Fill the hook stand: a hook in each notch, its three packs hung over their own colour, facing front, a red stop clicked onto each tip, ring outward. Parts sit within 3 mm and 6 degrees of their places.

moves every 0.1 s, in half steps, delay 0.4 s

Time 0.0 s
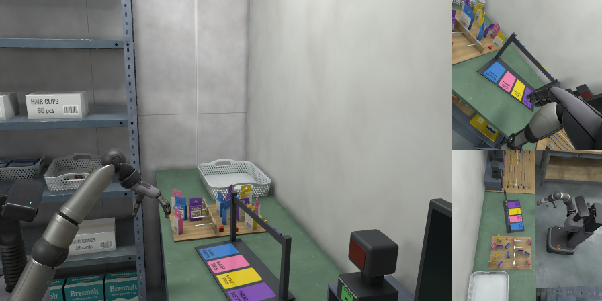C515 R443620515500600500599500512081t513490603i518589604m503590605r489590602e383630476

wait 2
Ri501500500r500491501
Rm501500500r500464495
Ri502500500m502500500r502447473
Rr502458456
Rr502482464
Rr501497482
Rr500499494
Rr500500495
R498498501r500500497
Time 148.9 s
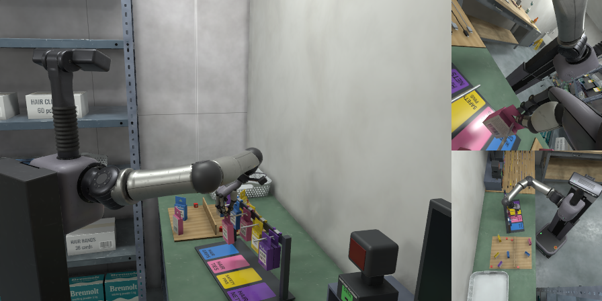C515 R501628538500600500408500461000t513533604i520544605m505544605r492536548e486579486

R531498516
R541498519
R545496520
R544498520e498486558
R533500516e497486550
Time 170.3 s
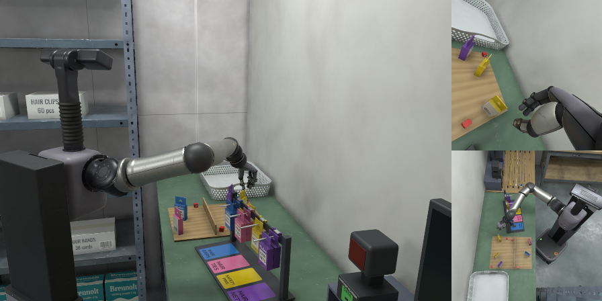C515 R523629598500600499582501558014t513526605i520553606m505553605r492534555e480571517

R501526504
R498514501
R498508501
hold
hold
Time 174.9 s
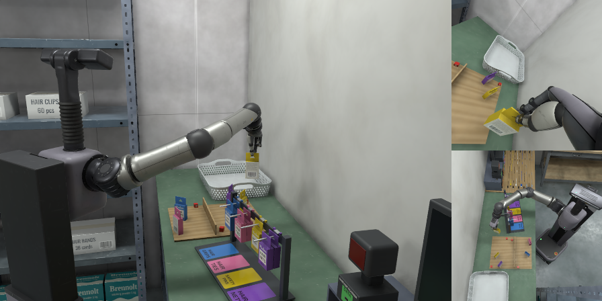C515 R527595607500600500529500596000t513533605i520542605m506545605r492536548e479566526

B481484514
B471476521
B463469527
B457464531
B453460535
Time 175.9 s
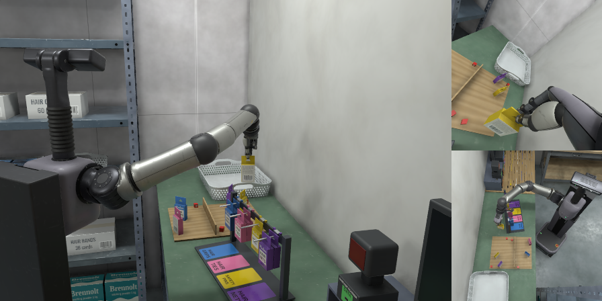C515 R521595594500600500516500599000t513533605i520542606m506545605r492536548e485567507

B471476521
B480484515
B490492508
hold
hold
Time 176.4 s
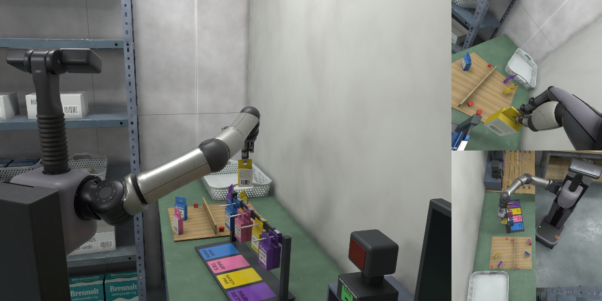C515 R518595581500600500505500600000t513533605i520543606m506545605r492536548e491566492

Rt503511496
hold
hold
hold
hold
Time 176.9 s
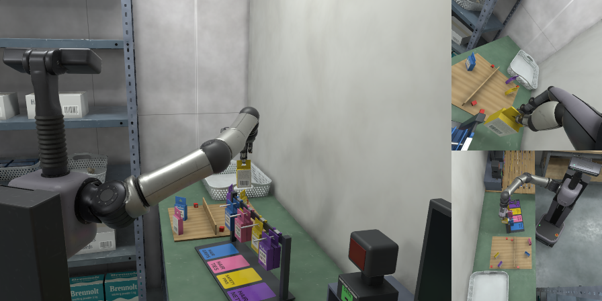C515 R517595581500600500503500600000t513534605i520543606m506545605r492536548e492566490

R491488486500498500500
R482482468500492500500
R470486434500472500500
R458498407500450500500
R449510389500428500500
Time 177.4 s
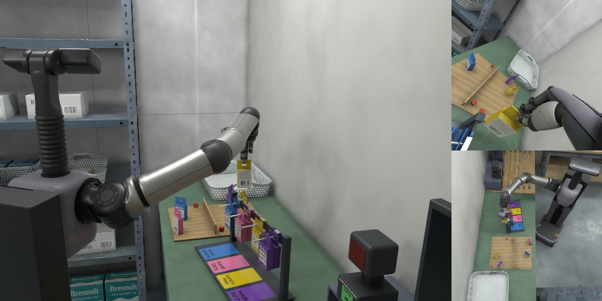C515 R517595581500600500503500600000t513534605i520543606m506545605r492536548e492566490

R445518382500412500500
R445520382500404500500
R447522381500400500500
R450524380499398503500
R456528378499396503500
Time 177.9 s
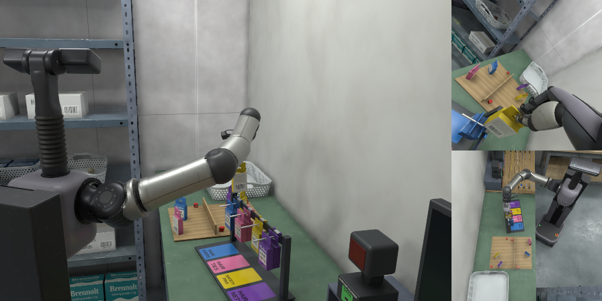C515 R511595566500600500476500597000t513534605i520544606m506545605r492536548e496569478

R467532378499396503500
R479536378498398501500
R502544382498398501500
R523550394498402501500
R528552420498416501500
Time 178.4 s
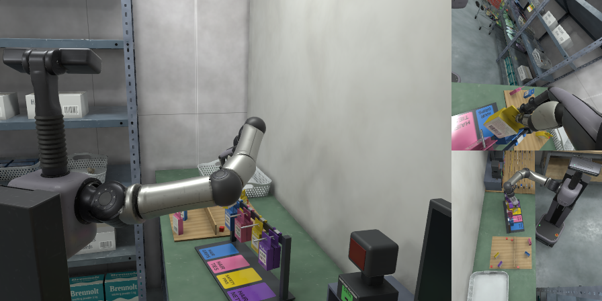C515 R501600542501600500420500560000t514534605i520544606m506545605r492536548e499579466

R525548446498434501500
R518544466498450501500e498490501
R514540474498458501500e495466498
R513542478498460501500e496466499
R513556483500462500500e497472503
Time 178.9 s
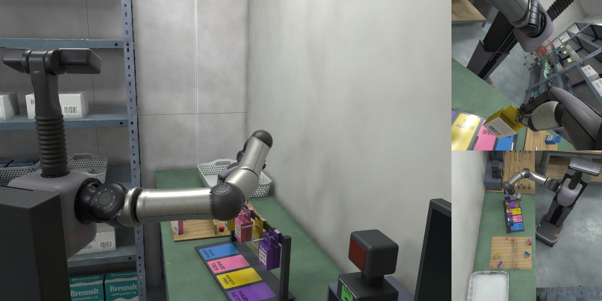C515 R504610521500600501400500496000t514534605i520544606m506545605r492536548e499586460

R511572490500464500500
R512570498500474500500
R514554503499484498500
R513532506
R509516507
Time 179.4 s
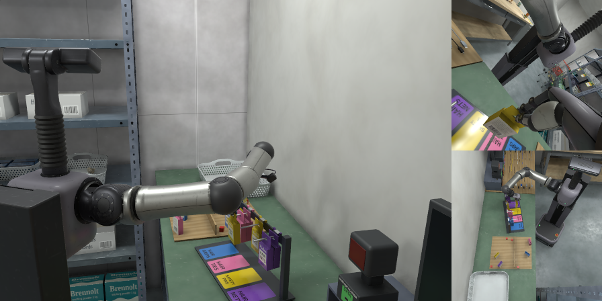C515 R507621517500600500405500468000t514534605i520544606m506545605r492536548e499582461

R506508504
R503502503500500500500
hold
hold
hold
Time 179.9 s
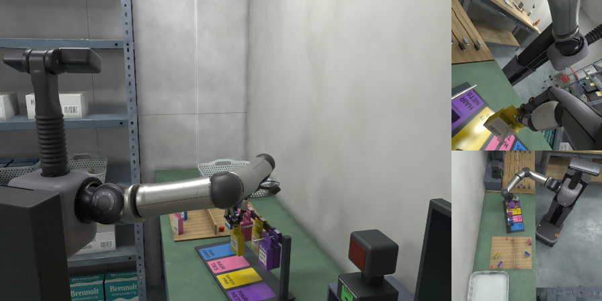C515 R509628517500600500408500461000t514534605i520544606m506545605r492536548e499580463

R503500501492510507500
R510502505487516511500
R518502508487516511500
R524502513492510507500
R533498516
R541498519
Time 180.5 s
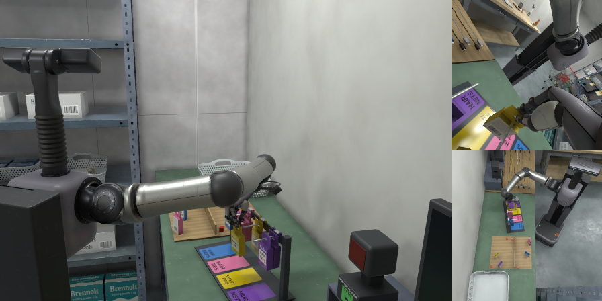C515 R510628518498600498407498463000t514534605i520544606m506545605r492536548e499578466

R544496522t501510497
R542498521
R533500516
R523502511
hold
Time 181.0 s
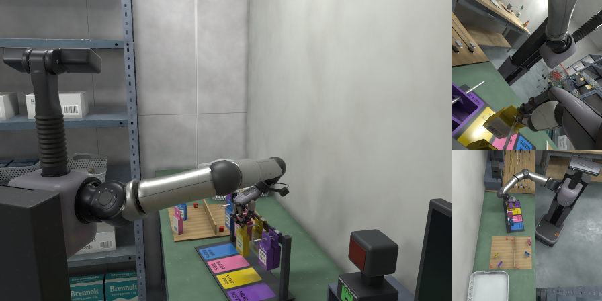C515 R515629520493600494405492469000t514534605i520544606m506545605r492536548e498575474

hold
hold
hold
hold
Rt501499500i500502501m500502500
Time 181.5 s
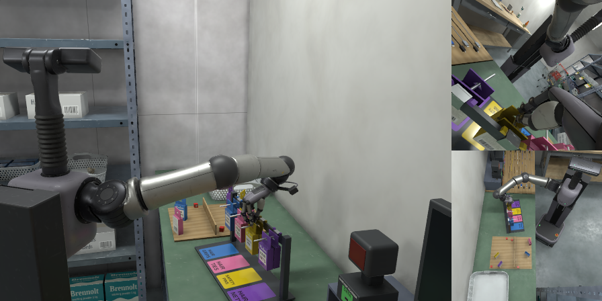C515 R522629523493600494405492469000t513535605i520544606m506545605r492536548e497575483

hold
hold
Rt501499500i500502501m499502500
Rt502499500
Rm499502500
Rt502498500i500502501m500502500
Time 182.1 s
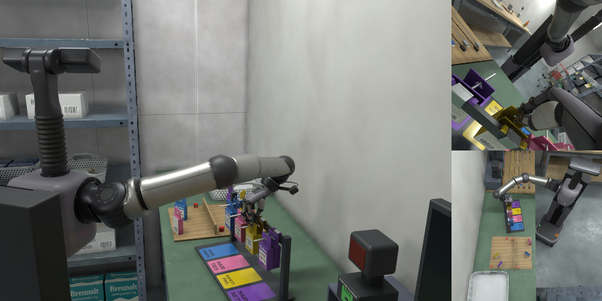C515 R522629523494600494405492469000t513534605i520545607m506548606r492536548e497575484

hold
Rt501499500m500502500
Rt500498500
Rt500497500i500502500m500502500
Rt500496501
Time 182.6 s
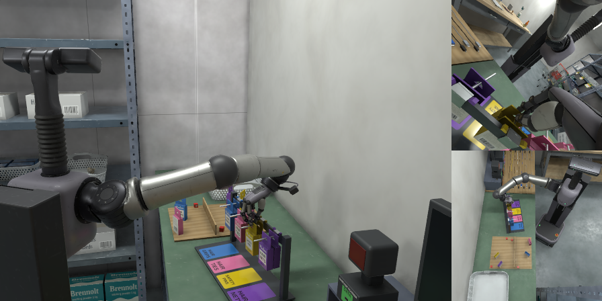C515 R522629523494600494405492469003t515534604i520548607m505550606r492536548e497575484

Rt499494501i500502500m500502499
Rt499493502i500502501m500502500
Rt499493501i500502500m500501500
Rt499494501
Rt499494501i500502500
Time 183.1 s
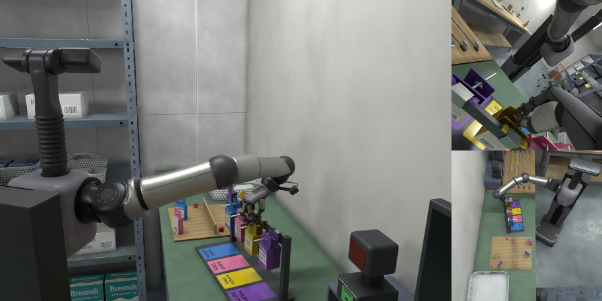C515 R522629523494600494405492469005t515532604i519546607m505553606r492536548e497575484

Rt499497501
Rt499499501
R499492503t498497500i501504499m500498500r500499505
R498474505500502500500
R490462519500516500500t498496500r500499505
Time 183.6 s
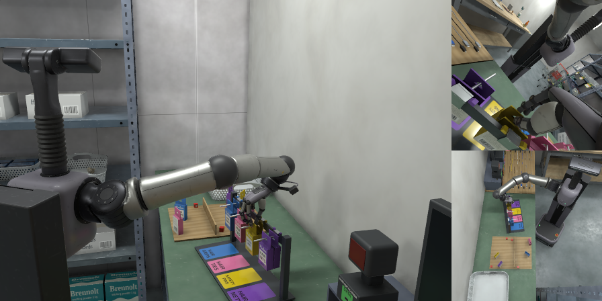C515 R522629523494600494405492469011t514529605i519548607m505554605r492536548e497575484

R479460537499542498500t499499500r500499504e494482502
R472468553497568499500
R470474564497586499500t500501500
R471476566497594499500
R471478566497596499500
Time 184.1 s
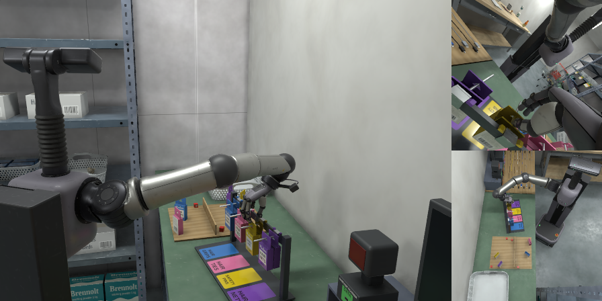C515 R522625525494600494404492473015t512526605i520552606m505553605r492535553e496573484

R470478560498584501500
R474482552500562500500
R480486539500538500500
R486492526
hold
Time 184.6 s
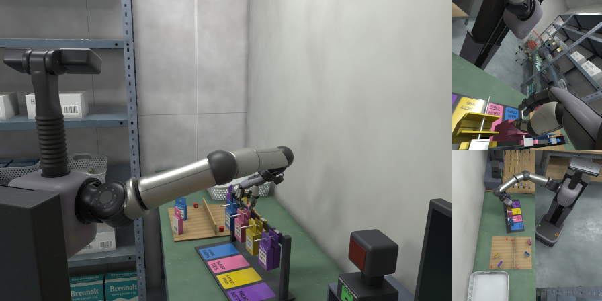C515 R517621536493600496403494525014t512526605i520553606m505552605r492534556e496571480

R495498508
hold
hold
hold
hold
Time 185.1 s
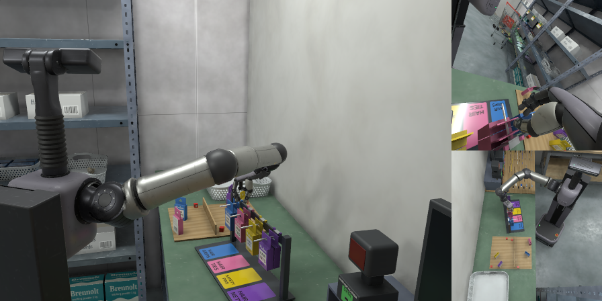C515 R514619544492600497414494551014t512526605i520553606m505552605r492534556e496569477

B502502499
B506506495
B512512488
B519518482
B526525476
B532530471
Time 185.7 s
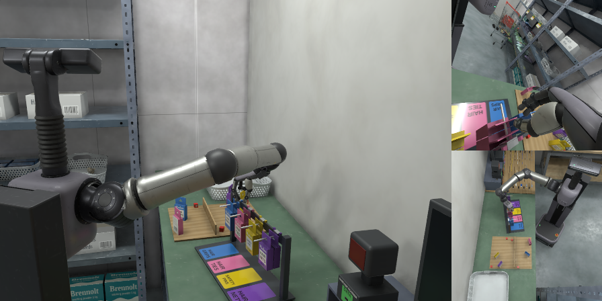C515 R514619544492600498414494551014t512526605i520553606m505552605r492534556e496569477

R497500503 B537535466
B541539462
B545542459
B549545456
B551547454
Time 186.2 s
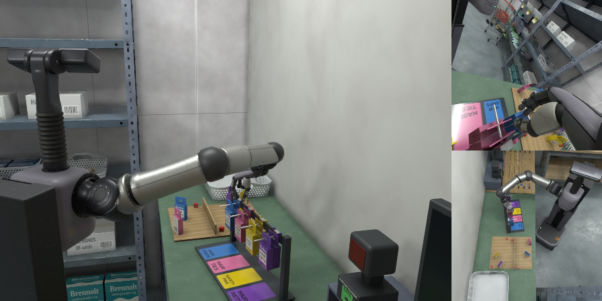C515 R512618549491600498419494558014t512526605i520553606m505552605r492534556e487569485

B552548452
B553548452
B552548453
B550546455
B548544457
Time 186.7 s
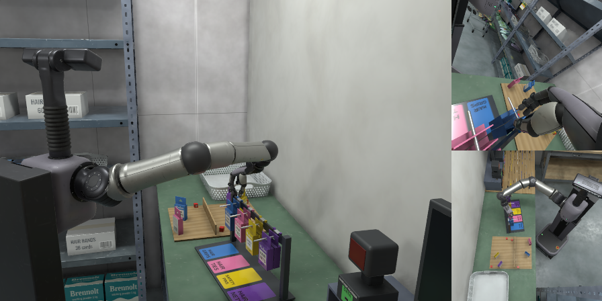C515 R510619560491600500429494570014t512526605i520553606m505552605r492534556e475569501

B544541459
B540537463
B535533468
B530528473
B523522478
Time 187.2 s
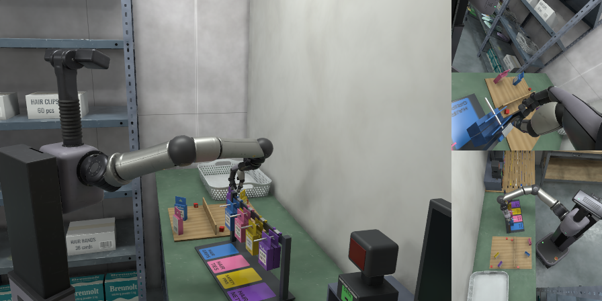C515 R510619572491600501442494581014t512526605i520553606m505552605r492534556e466569519

B517516484
B510510490
hold
hold
B500500500
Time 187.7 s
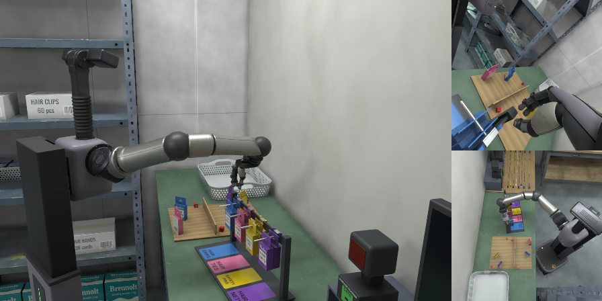C515 R512619579491600502451494587014t512526605i520553606m505552605r492534556e462569529

Re501506497
Re503520490
Re505532485
Re505536485
Re505536485
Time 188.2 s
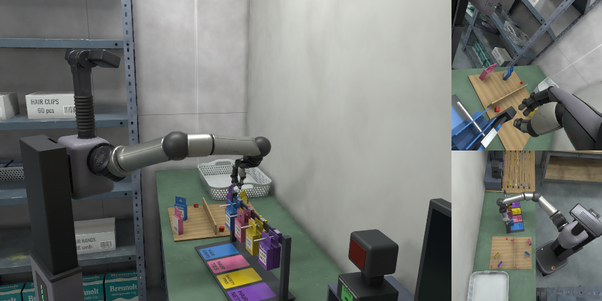C515 R512619578491600502452494588014t512526605i520553606m505552605r492534556e462569530

Re504536488
Re505532492
hold
hold
hold
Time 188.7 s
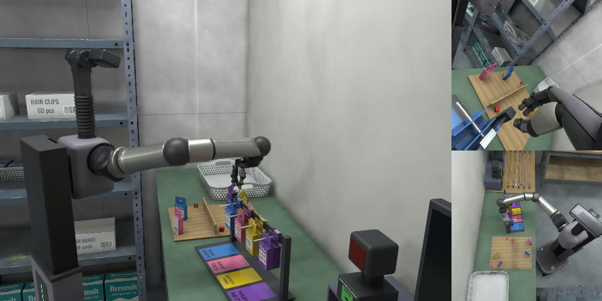C515 R512619579491600502452494587014t512526605i520553606m505552605r492534556e463576527

hold
hold
R499506522500506500500
R503512544500518500500
R505522568498542501500
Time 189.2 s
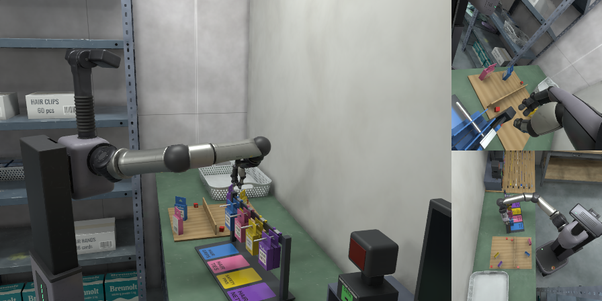C515 R512619579491600502452494588014t512526605i520553606m505552605r492534556e463578526

R508526582498568501500
R508528586498588501500
R508526586498598501500
R506526587499604503500e489498483
R506526587501604502500
R507526589503604501500
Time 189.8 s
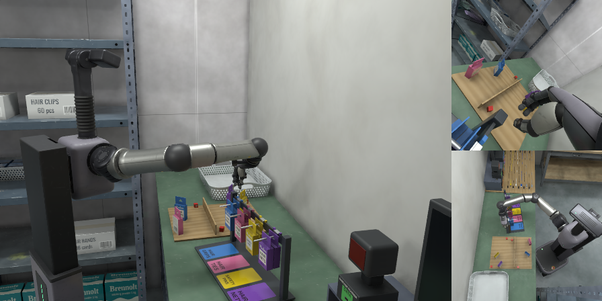C515 R513622589491600502475496597014t512526605i520553606m505552605r492534556e463578526

R506524587503604501500
R505524585504602501500e500404583
R505522583504598501500
R506522581504596501500
R505522579504594501500
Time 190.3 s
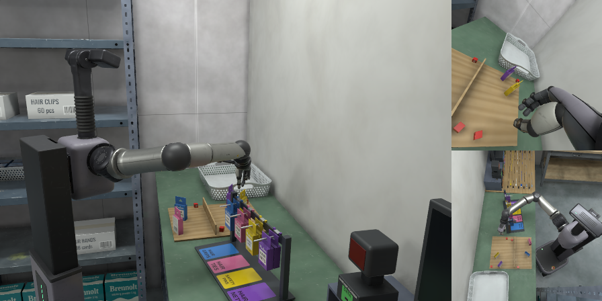C515 R515628604492600505537498593014t512526605i520553606m505552605r492534556e462576526

R507524578503596501500e473440680
R506524583504600501500e478478674
R509526584504602501500e481512664
R508526586504604499500e482540657
R505528590504596499500e485564646
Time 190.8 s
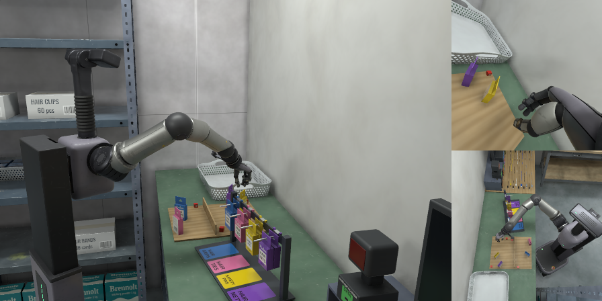C515 R516633621496599510587499549014t512526605i520553606m505552605r492534556e461555550

R503532592504586499500e487586634
R499534579504562499500
R497534556502538499500
R496528531
R498518511
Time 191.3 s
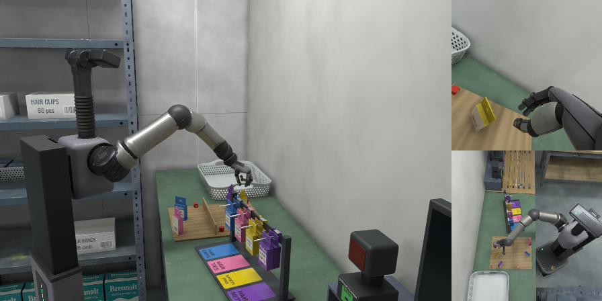C515 R519639637503599512598499482014t512526605i520553606m505552605r492534556e457557582

R497510503
R498506501
hold
hold
hold
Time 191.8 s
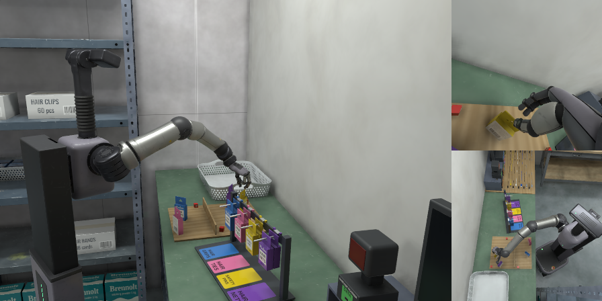C515 R520645648506599512589500455014t512526605i520553606m505552605r492534556e456569597

hold
hold
hold
R497496499
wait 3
R495510498
R494524496501498502500
R494528496
